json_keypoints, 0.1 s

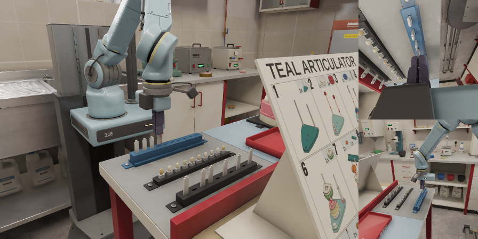R 531 -48 75, -1 0 -100, -100 0 1, 2. Base. Camera 997 -347 283, -75 58 -32, 61 79 1
{"arm": {"points": [531.5, -48.2, 194.8, 541.5, -48.5, 74.7, 519.5, -48.4, 74.9]}, "base": [0.0, 0.0, 0.000]}

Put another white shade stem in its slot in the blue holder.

{"arm": {"points": [531.5, -48.2, 192.3, 540.5, -48.5, 72.3, 520.5, -48.4, 72.4]}}
